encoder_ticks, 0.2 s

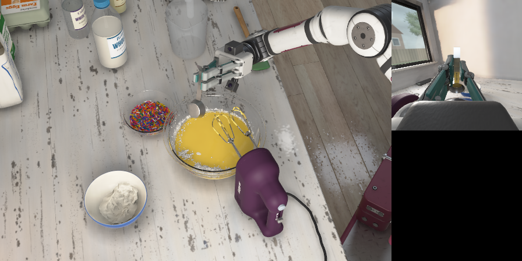R joints 116 67 19 70 84 99 -122, 281 -647 262, 93 -11 35, -5 -98 -18, 12. Torso joints 479. Camera 1007 -145 1293, -47 -34 -81, -56 83 -3
3364,2814,2268,2849,3003,3179,655,12,479

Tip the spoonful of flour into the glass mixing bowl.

3367,2769,2231,2857,2977,3131,706,0,479
